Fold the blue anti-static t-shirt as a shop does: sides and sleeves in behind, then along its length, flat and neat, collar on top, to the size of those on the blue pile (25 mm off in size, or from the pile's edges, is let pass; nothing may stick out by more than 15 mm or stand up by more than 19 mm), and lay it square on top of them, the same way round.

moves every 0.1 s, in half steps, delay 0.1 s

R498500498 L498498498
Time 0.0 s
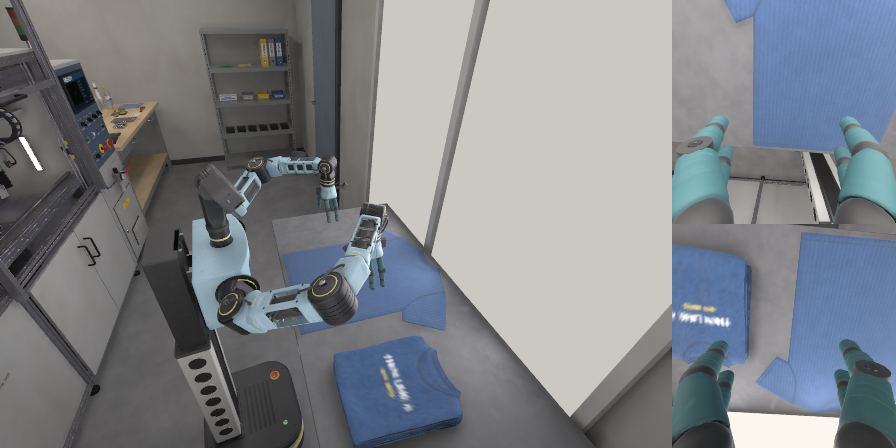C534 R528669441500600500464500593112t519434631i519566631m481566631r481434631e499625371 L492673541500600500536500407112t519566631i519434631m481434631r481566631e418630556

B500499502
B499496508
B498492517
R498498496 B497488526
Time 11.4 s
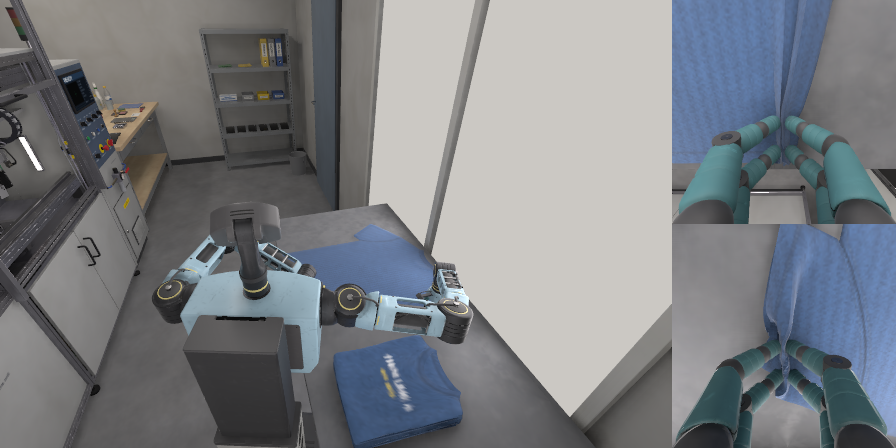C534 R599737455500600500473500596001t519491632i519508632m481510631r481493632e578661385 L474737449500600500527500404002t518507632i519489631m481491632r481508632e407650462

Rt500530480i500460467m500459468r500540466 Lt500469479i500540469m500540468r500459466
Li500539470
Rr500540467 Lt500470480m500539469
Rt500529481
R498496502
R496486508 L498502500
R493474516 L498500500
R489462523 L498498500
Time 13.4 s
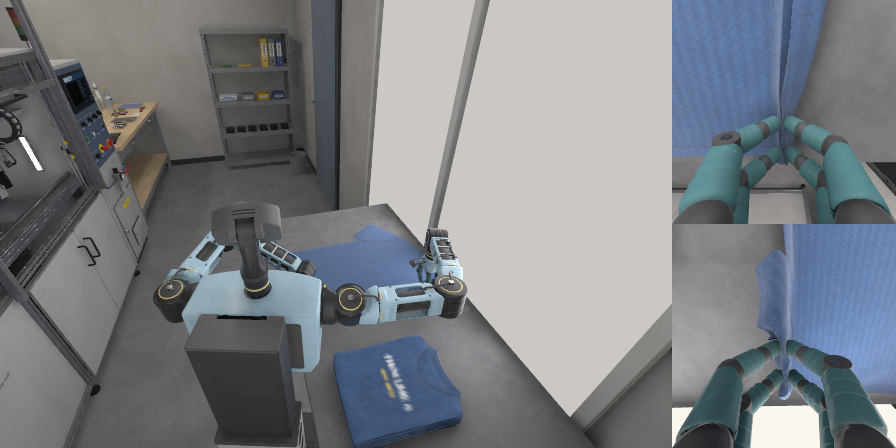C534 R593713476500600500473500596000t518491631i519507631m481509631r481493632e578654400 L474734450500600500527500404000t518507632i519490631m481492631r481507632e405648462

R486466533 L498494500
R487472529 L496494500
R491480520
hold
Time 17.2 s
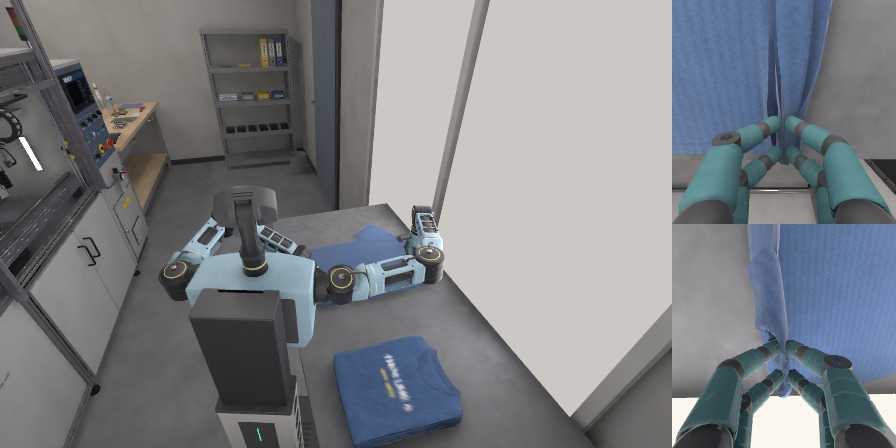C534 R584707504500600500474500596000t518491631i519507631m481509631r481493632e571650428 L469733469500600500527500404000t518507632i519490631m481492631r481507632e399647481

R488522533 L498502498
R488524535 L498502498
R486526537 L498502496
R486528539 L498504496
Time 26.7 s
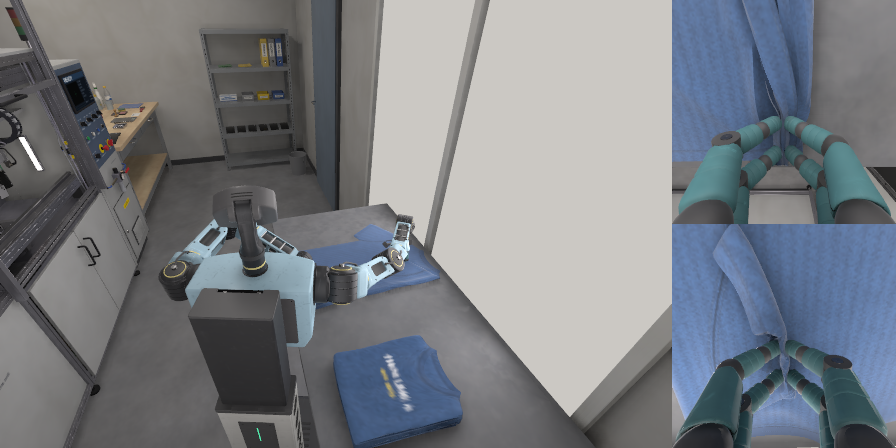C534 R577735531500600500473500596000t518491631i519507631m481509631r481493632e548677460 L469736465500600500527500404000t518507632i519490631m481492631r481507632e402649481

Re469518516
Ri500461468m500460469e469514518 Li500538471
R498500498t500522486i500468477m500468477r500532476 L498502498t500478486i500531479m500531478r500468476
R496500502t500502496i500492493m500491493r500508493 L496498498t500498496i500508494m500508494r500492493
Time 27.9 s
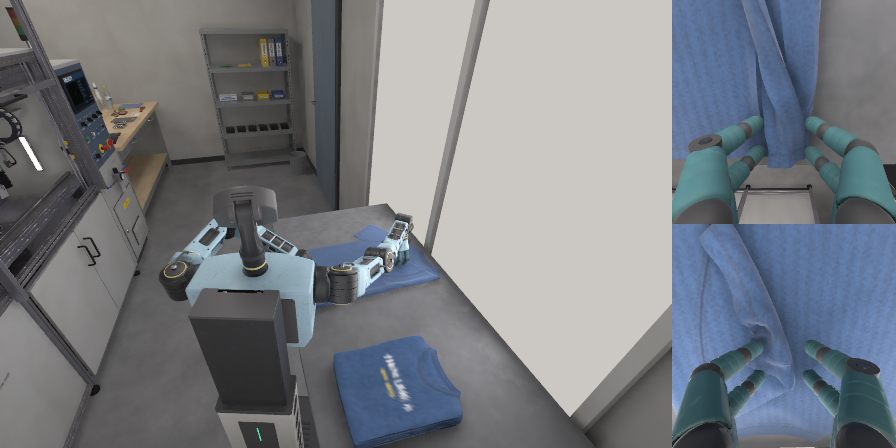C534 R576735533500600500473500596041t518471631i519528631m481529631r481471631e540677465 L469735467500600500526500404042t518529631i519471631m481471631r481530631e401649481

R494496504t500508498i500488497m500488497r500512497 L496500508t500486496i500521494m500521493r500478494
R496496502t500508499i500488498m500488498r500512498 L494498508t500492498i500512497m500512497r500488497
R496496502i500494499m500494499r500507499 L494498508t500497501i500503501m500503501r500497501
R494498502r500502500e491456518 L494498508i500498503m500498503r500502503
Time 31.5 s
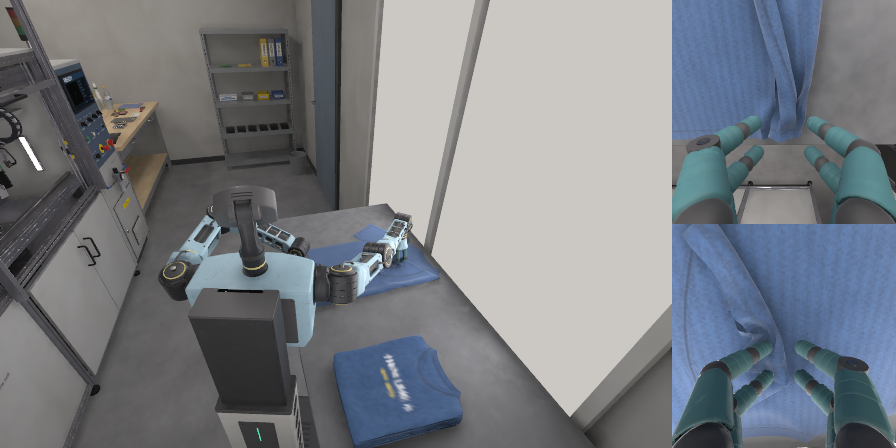C534 R575736537499600504473496596023t518480631i519519631m481519631r481480631e539674467 L468724470500600500527500404046t518531631i519469631m481469631r481531631e397643481

R494498496516500503500 L498498498
R492498502516500505500
R490498508516500505500
R489498517516500505500
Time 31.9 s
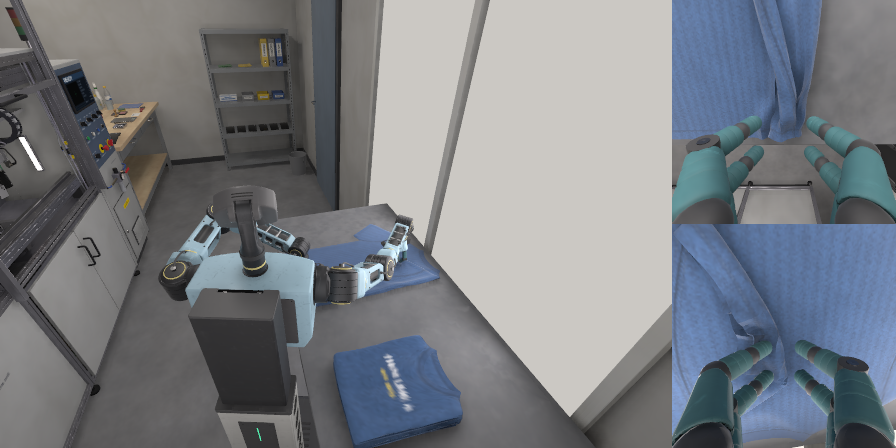C534 R574736537496599513474486595023t518480631i519519631m481519631r481480631e541684462 L468724470500600500526500404046t518531631i519469631m481469631r481531631e397643481

R487496521516500505500
R485496525516500503500
R485496525514500503500
R485496525512500503500
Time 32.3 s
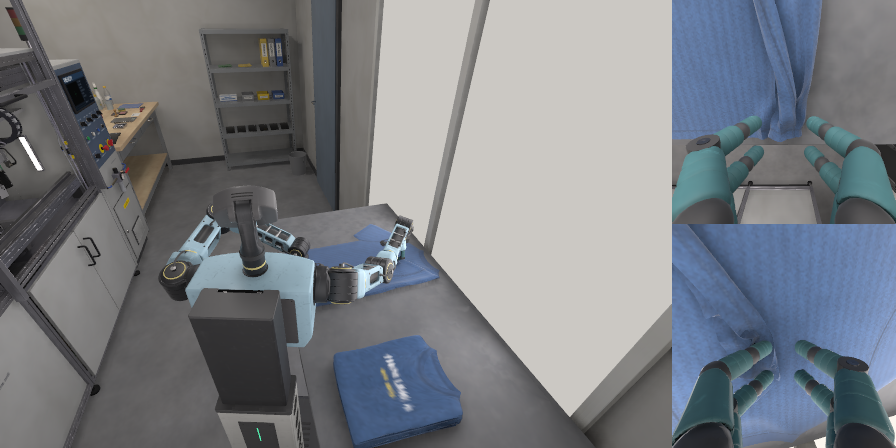C534 R572735541494597522474477594023t518480631i519519631m481519631r481480631e540686461 L468724470500600500527500404046t518531631i519469631m481469631r481531631e397643481

R487494523512500503500
hold
R494496504
hold
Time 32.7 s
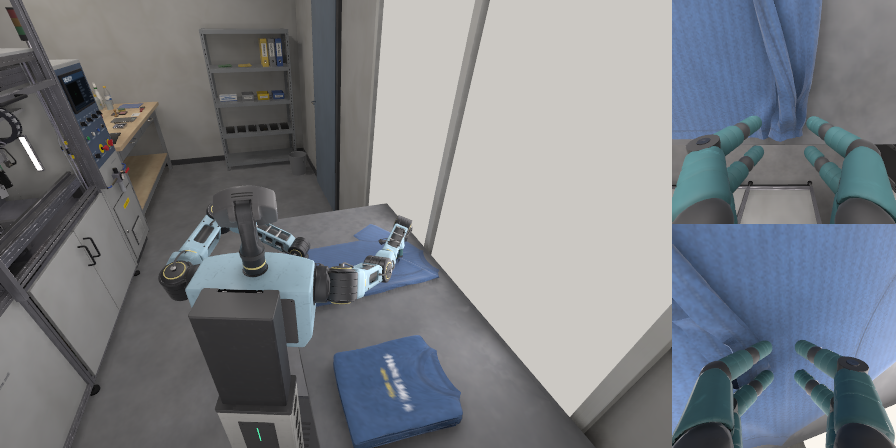C534 R571735545492596528475471592023t518480631i519519631m481519631r481480631e540685462 L468724470500600500527500404046t518531631i519469631m481469631r481531631e397643481

hold
R494498504504500500500
R493498512506500502500t500498500i500502500m500502500r500499500
R491496518510500504500t500496500i500505500m500505500r500496500
R489494521512500503500t500494500i500506500m500506500r500494500
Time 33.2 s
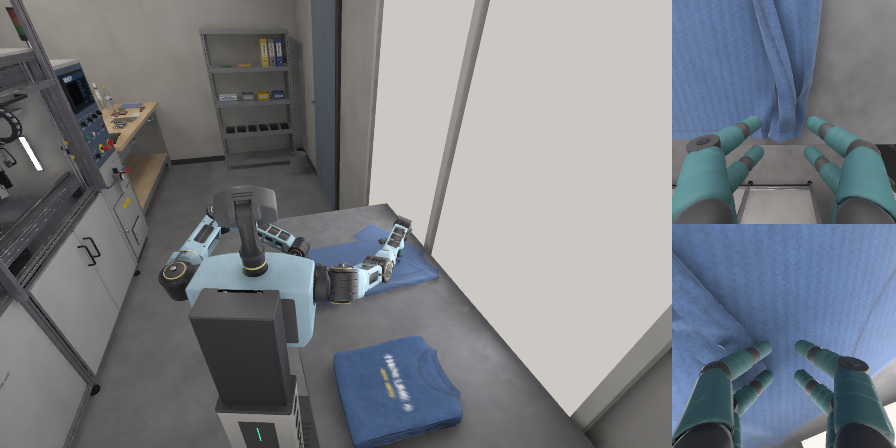C534 R570735547492595530475469592023t518480631i519519631m481520631r481480631e539685462 L468724470500600500526500404046t518531631i519469631m481469631r481531631e397643481

R489492523514500503500i500505500m500505500
R487490523514500503500
R483480525512500501500
R479470525
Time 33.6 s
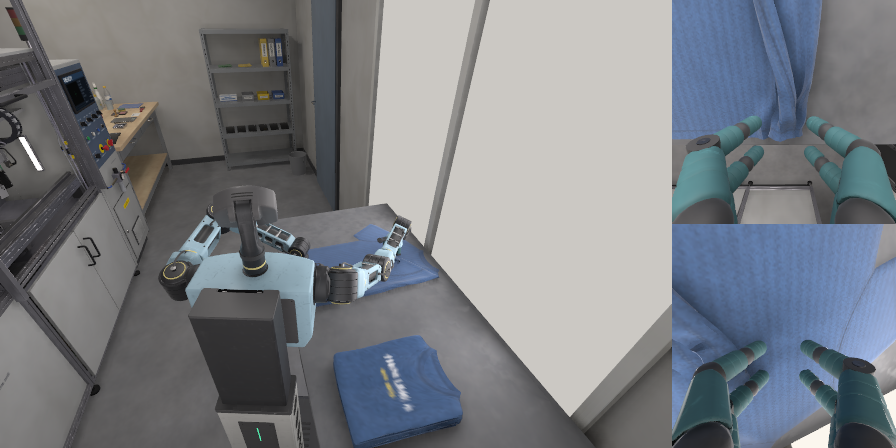C534 R569734551490592537475462589035t518474631i519525631m481525631r481475631e538685463 L468724470500600500527500404046t518531631i519469631m481469631r481531631e397643481

R477460517500500500500
R476454509494500498500
R478454497488500497500
R482454491484500495500
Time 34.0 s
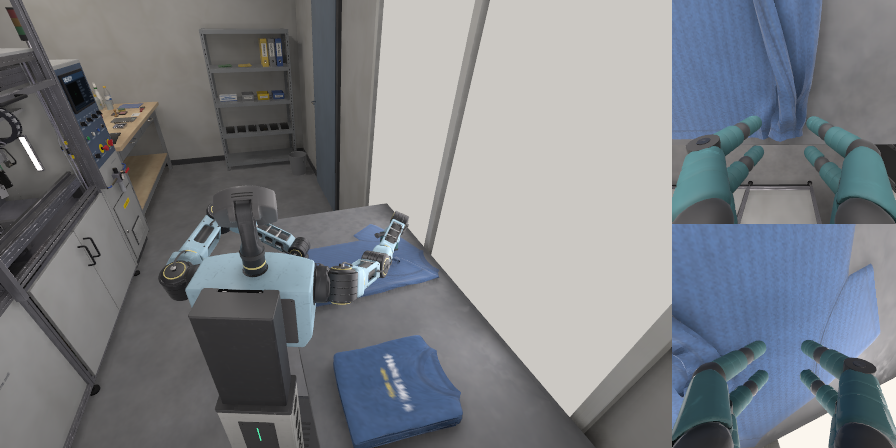C534 R565729555489592538475461589036t518474631i519526631m481526631r481474631e537682465 L468724470500600500527500404046t518531631i519469631m481469631r481531631e397643481

R481456485482500495500
R481458481482500495500
R481460477482500495500
R483464473482500495500
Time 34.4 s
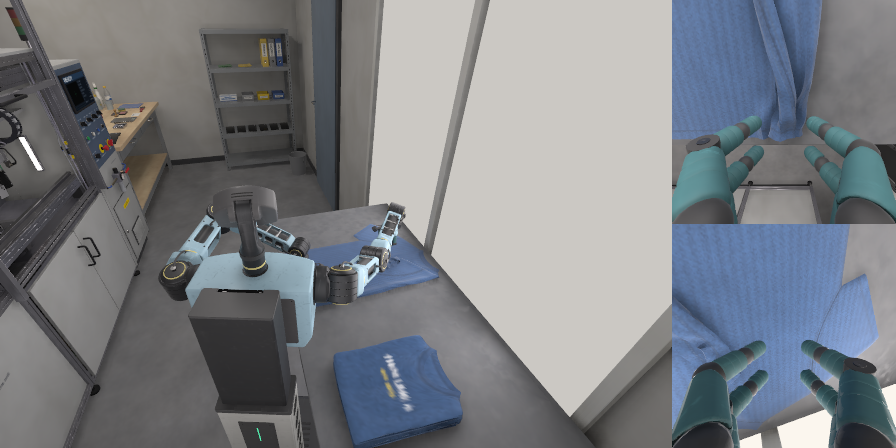C534 R562721553492596528474471592036t518474631i519526631m481526631r481474631e536678468 L468724470500600500527500404046t518531631i519469631m481469631r481531631e397643481

R484466469482500495500
R486470465482500497500
R488472461484500497500
R490476458486500497500
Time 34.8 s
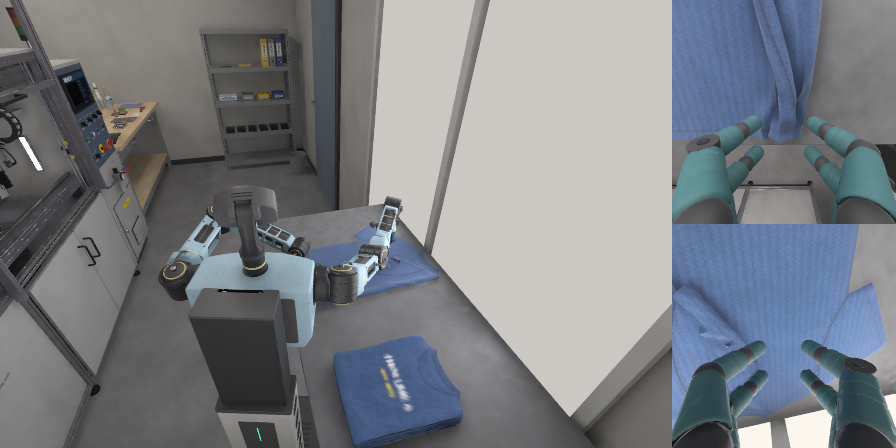C534 R560715548495598518474481595036t518474631i519526631m481526631r481474631e535677468 L468724470500600500527500404046t518531631i519469631m481469631r481531631e397643481

R492480458488500497500
R494484462488500497500
R497488474
hold
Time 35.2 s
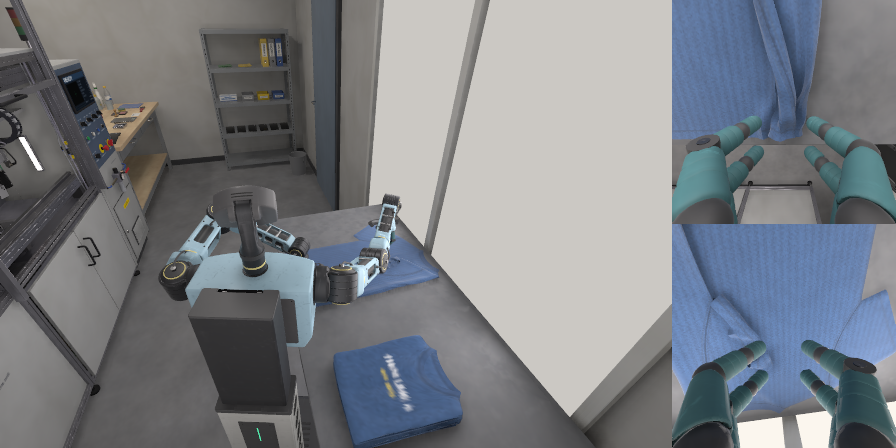C534 R559712542498599511473489596036t518474631i519526631m481526631r481474631e536680467 L468724470500600500526500404046t518531631i519469631m481469631r481531631e397643481

hold
hold
R498498496 L512500501
L524500507
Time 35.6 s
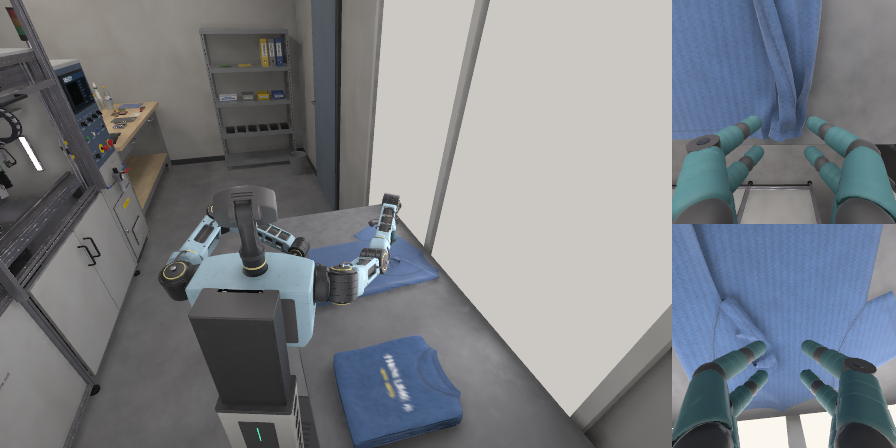C534 R559711540498600509473491596036t518474631i519526631m481526631r481474631e536680466 L468724470500600500527500404046t518531631i519469631m481469631r481531631e397643481

L537502510
L543504512
L545506512500500498500
L545508512
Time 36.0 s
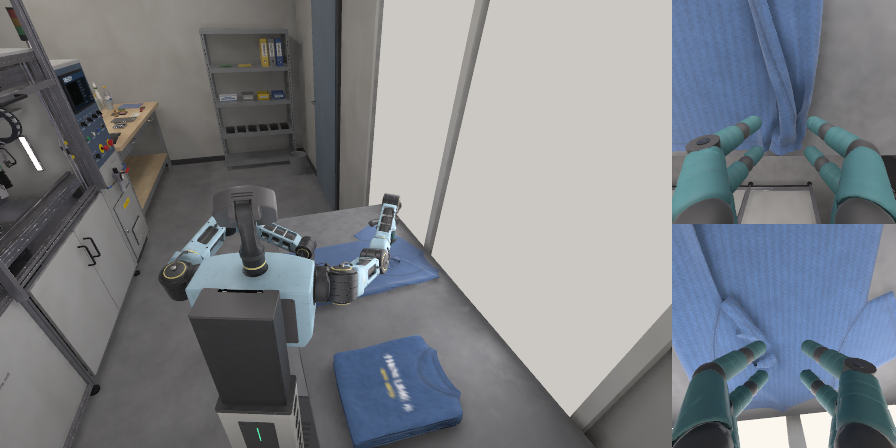C534 R559711540498600508473491596036t518474631i519526631m481526631r481474631e536680466 L475725472499600500527500404046t518531631i519469631m481469631r481531631e402645481

L541512512
L535516510
L526518509
L520522507
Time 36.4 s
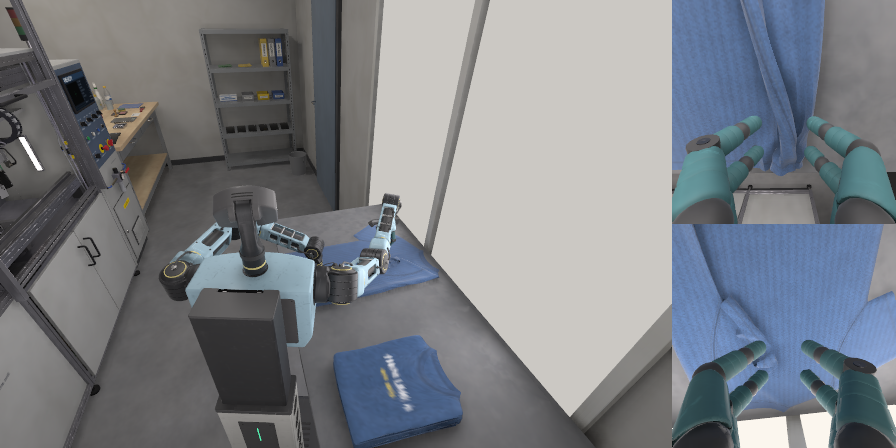C534 R559711540498600508473491596036t518474631i519526631m481526631r481474631e536680466 L482727475500600499527500404046t518531631i519469631m481469631r481531631e409648479

L514528505
L510532504
L506534502
L502530502
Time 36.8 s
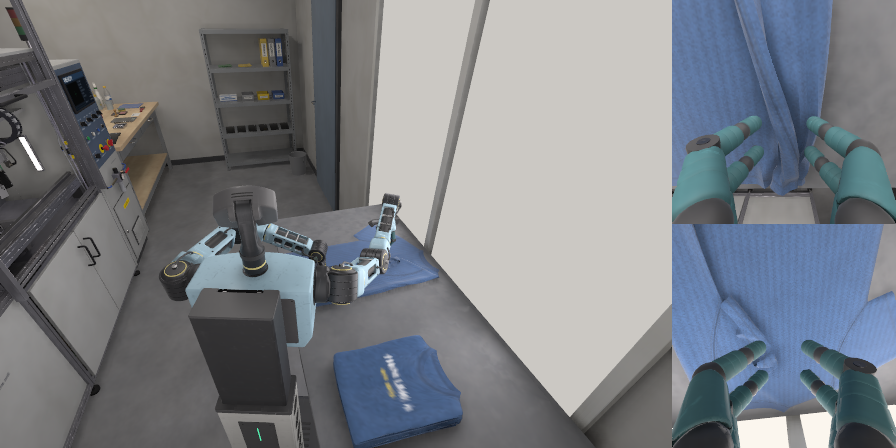C534 R559711540498600508473491596036t518474631i519526631m481526631r481474631e536680466 L485732476500600500527500404046t518531631i519469631m481469631r481531631e412652478

L498520506
L495510512
L493502516
L489500519
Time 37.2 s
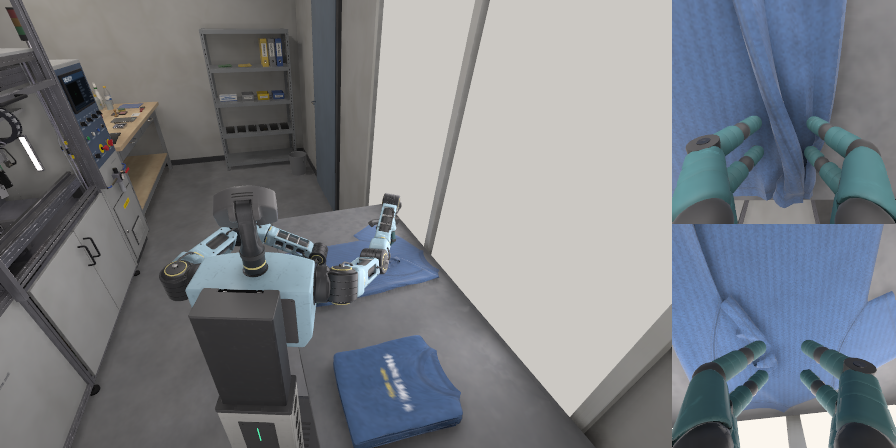C534 R559711540498600509473491596036t518474631i519526631m481526631r481474631e536680466 L485736477500600500527500404046t518531631i519469631m481469631r481531631e413654478

L489500523
L487500525
L487500525
L485500525
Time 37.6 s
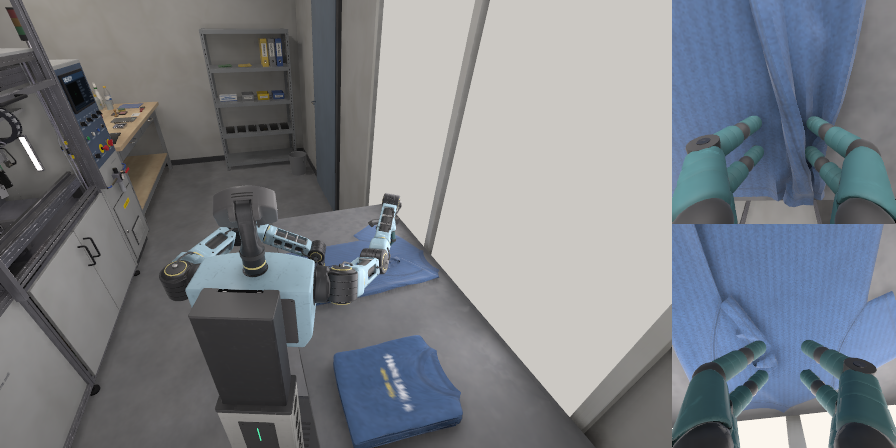C534 R559711540498600508473491596036t518474631i519526631m481526631r481474631e536680466 L483736482500600500526500404046t518531631i519469631m481469631r481531631e411654478

L483500525
L481500523
L481500521
L481500519
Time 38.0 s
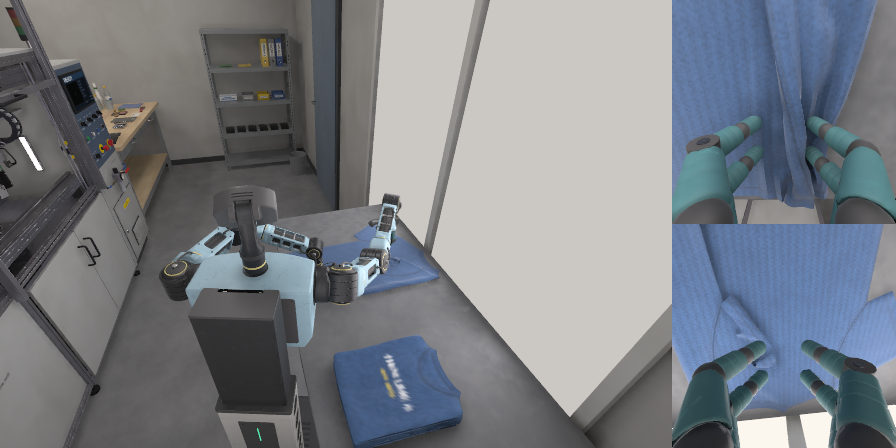C534 R559711540498600508473491596036t518474631i519526631m481526631r481474631e536680466 L481736486500600500527500404046t518531631i519469631m481469631r481531631e409655479

L483500515
L485500511
hold
L494498502
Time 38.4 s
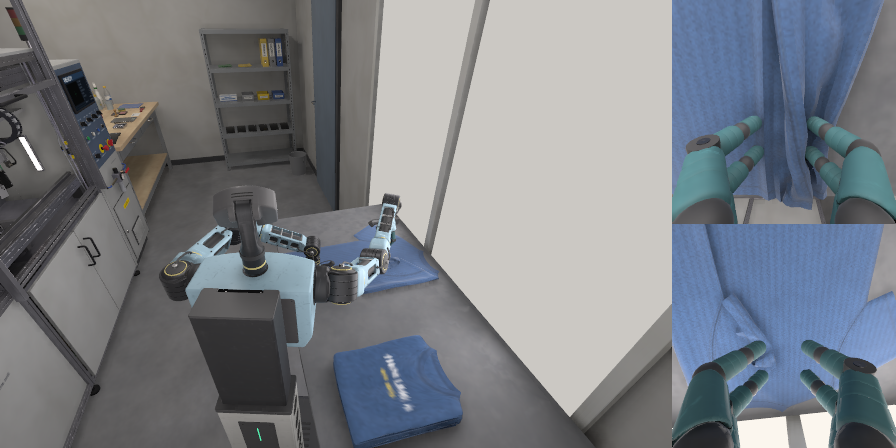C534 R559711540498600508473491596036t518474631i519526631m481526631r481474631e536680466 L478736489500600500527500404046t518531631i519469631m481469631r481531631e407655480

hold
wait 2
L498498498506500502500
L498498496510500504500
L498498496516500503500
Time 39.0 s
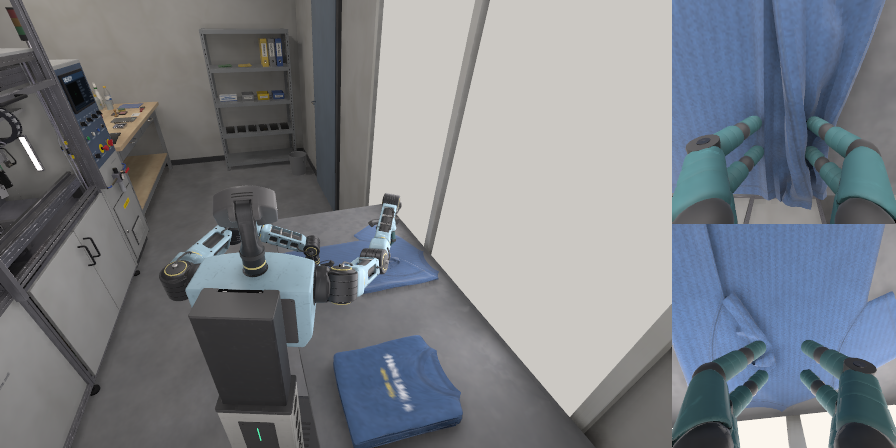C534 R559711540498600508473491596036t518474631i519526631m481526631r481474631e536680466 L478736489500600501527501404046t518531631i519469631m481469631r481531631e406654480

L498498496518500503500
L498498496518500505500
L500496496516500505500
L500498492
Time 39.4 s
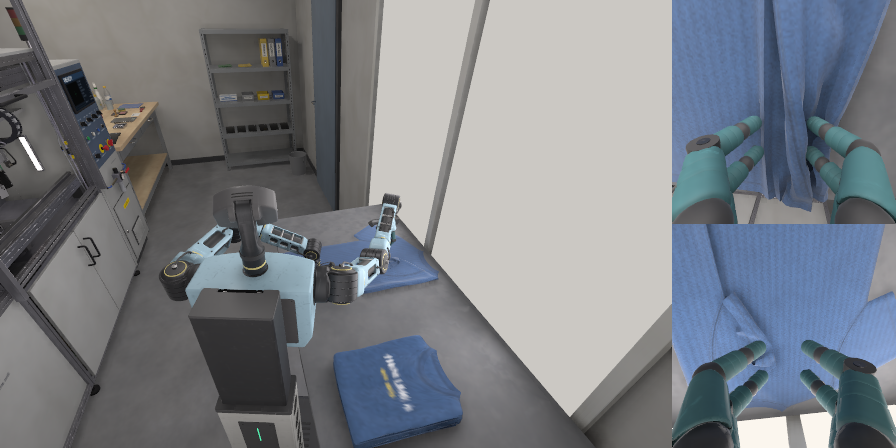C534 R559711540498600508473491596036t518474631i519526631m481526631r481474631e536680466 L478736489498599510527511404046t518531631i519469631m481469631r481532631e408652479

L502500490e512492495
L503500486
L505500484r500500501
L505500480
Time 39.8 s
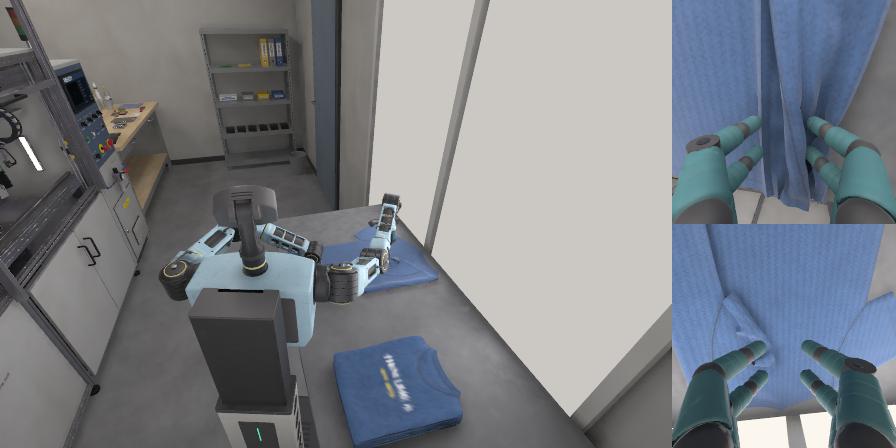C534 R559711540498600508473491596036t518474631i519526631m481526631r481474631e536680466 L478736488496599515526515405046t518531631i519469631m481469631r481531631e410650479

L507500480
L507500478
L507500478t500500501
L507500476r500502500
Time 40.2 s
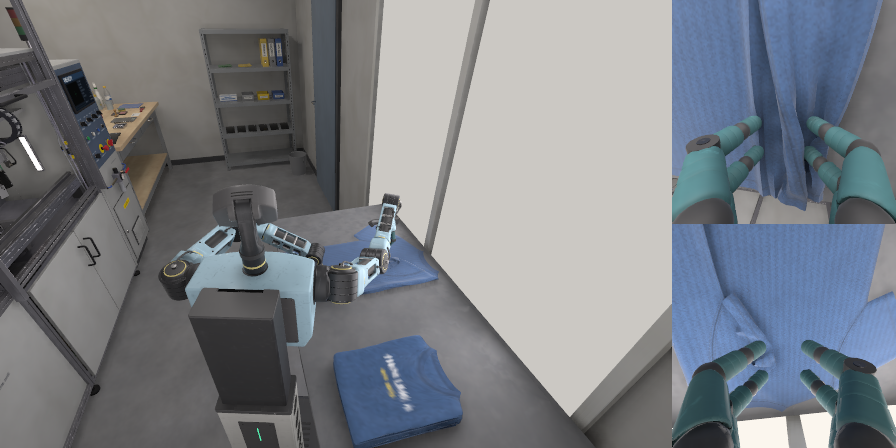C534 R559711540498600508473491596036t518474631i519526631m481526631r481474631e536680466 L480736485496599515526515405046t518531631i519469631m481469631r481529631e412650478

L507500478r500503500
L509500478
L507500478t500501500r500503501
L507502480
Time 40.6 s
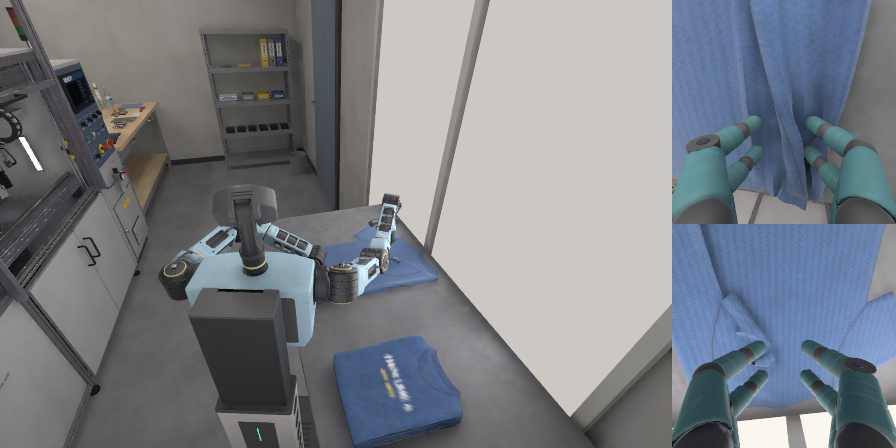C534 R559711540498600508473491596036t518474631i519526631m481526631r481474631e536680466 L481736481496599515526515405045t518530632i519469631m481469631r481530631e414650477

L505502482r500503500
L505502484r500503500
L503500486t500502499r500504500e506510498
L502500490e502512500
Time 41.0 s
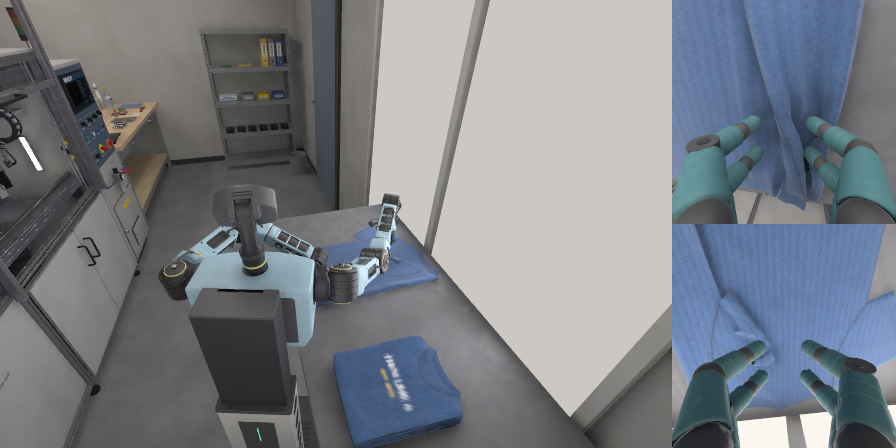C534 R559711540498600508473491596036t518474631i519526631m481526631r481474631e536680466 L483736478496599515526515405045t518530632i519469631m481469631r481530631e415650477

hold
hold
hold
hold
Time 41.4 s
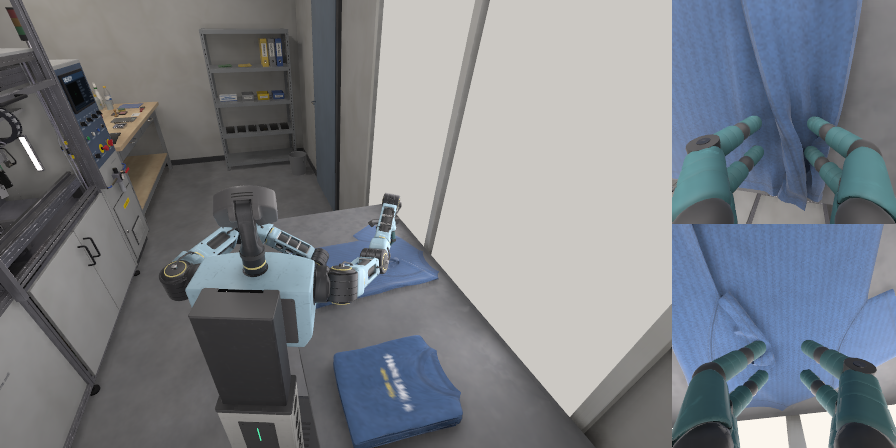C534 R559711540498600509473491596036t518474631i519526631m481526631r481474631e536680466 L483736477496599515526515405046t518532631i519469631m481469631r481531631e415651477

L498496496498500498500
L498492496496500498500t500500501
L498488496492500498500
L496486494490500496500
L490488493490500496500t500499500r500499500
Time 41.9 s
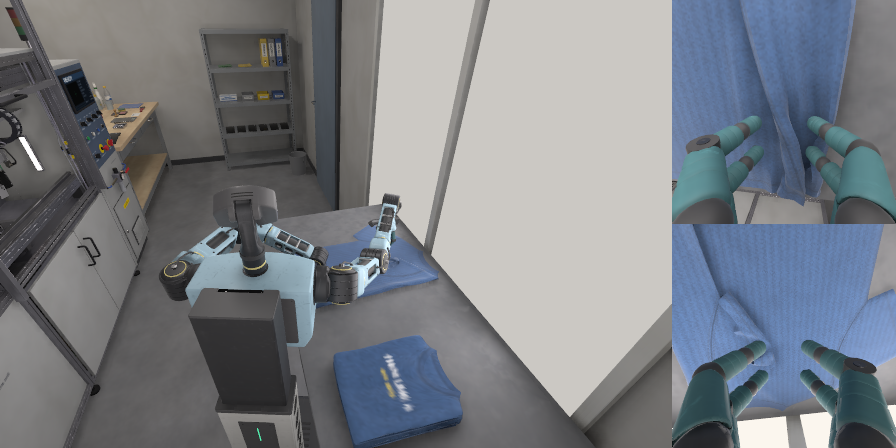C534 R559711540498600508473491596036t518474631i519526631m481526631r481474631e536680466 L483734477497599511526512404047t518532631i519469631m481469631r481533631e414651477

L483492489488500497500r500498500
L471496483488500497500
L463498480486500497500
L459500480490500496500
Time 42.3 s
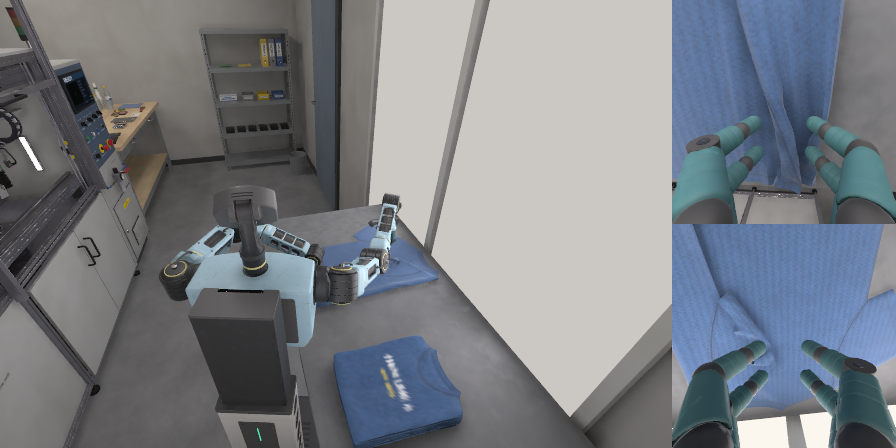C534 R559711540498600508473491596036t518474631i519526631m481526631r481474631e536680466 L480733475499600504526504404046t518531631i519469631m481469631r481532631e410651479

L459500484
L461502486496500500500
L465504488
L469506489
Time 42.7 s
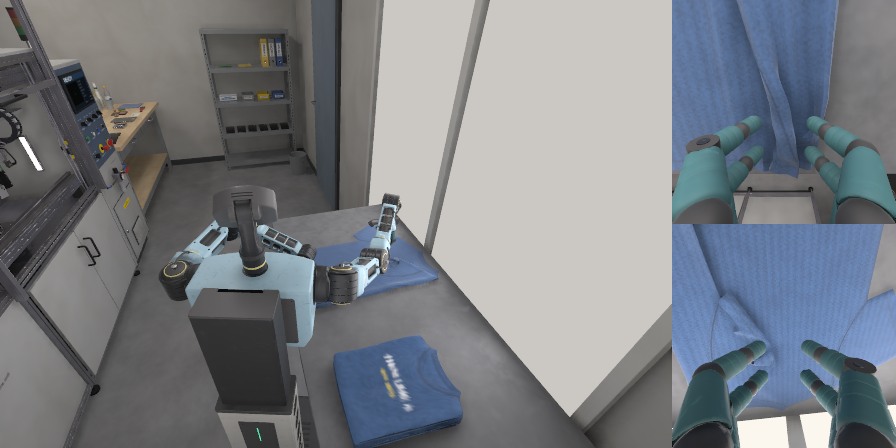C534 R559711540498600508473491596036t518474631i519526631m481526631r481474631e536680466 L473733472500600500526500404046t518531631i519469631m481469631r481532631e403650481

L474504491
L482502493
hold
hold
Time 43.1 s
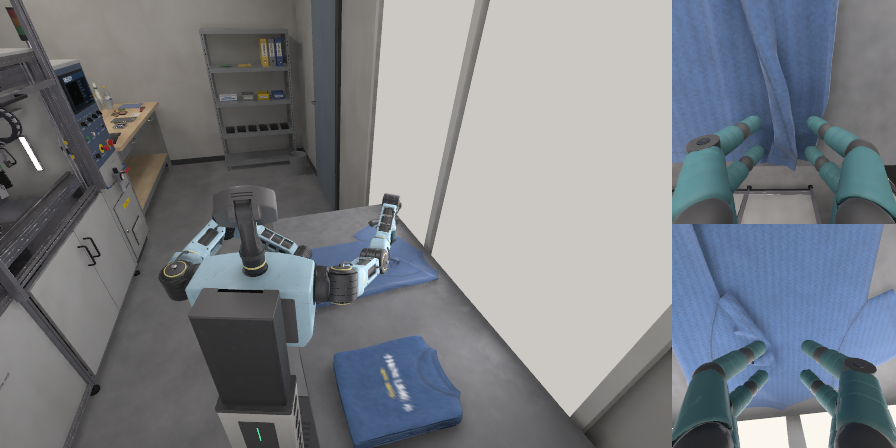C534 R559711540498600508473491596036t518474631i519526631m481526631r481474631e536680466 L469734471500600500526500404046t518531631i519469631m481469631r481532631e400650482

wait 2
L498500500t500495500i500505500m500505500r500495500
hold
L498500502t500495500i500505500m500505500r500495500
Lt500494500i500505500m500505500r500495500
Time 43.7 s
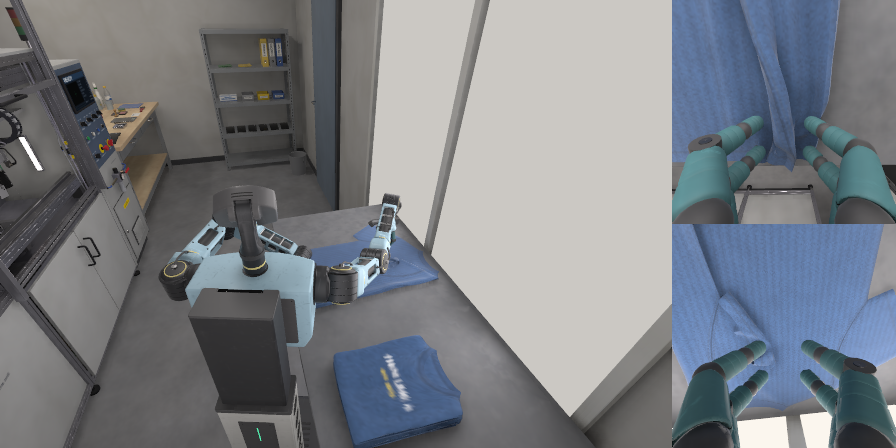C534 R559711540498600508473491596036t518474631i519526631m481526631r481474631e536680466 L469734471500600500526500404039t518528631i519472631m481472631r481529631e399650482

Lt500494500i500505500m500505500r500494500
L496498500t500494500i500505500m500505500r500494500
Lt500494500i500505500m500505500r500494500
L496500502t500494500i500505500m500505500r500494500
